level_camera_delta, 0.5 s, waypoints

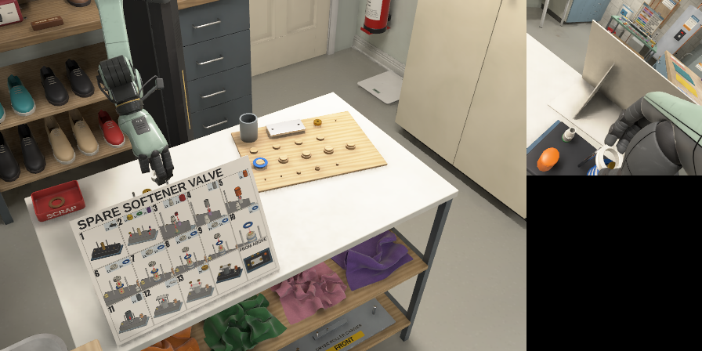R -275 865 1004, 0 100 1, 52 1 -85, 30, tips 19 30 148, 31 79 150, 8 81 150, -13 51 67. Base. Camera 1042, -1 66 75, 100 1 0

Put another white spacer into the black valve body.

R478501473498506500486t502521494i498491498m499490497r500499501 B500500500
